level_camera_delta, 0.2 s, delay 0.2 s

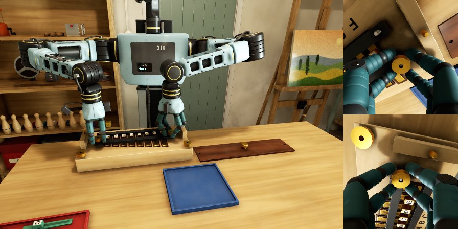R -251 360 624, 0 100 0, -38 0 93, 13, tips 19 -15 131, 19 15 131, -19 15 131, -19 -15 131. L 0 361 672, 0 100 0, 92 0 -40, 13, tips 19 15 131, 19 -14 131, -19 -14 131, -19 15 131. Base. Camera 442, 0 40 92, 100 -1 0

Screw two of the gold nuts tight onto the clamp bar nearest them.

R500499500500503500489t500506500i500495500m500495500r500505500 L500500500500503500491t500495500i500504500m500506500r500496500 B500500500
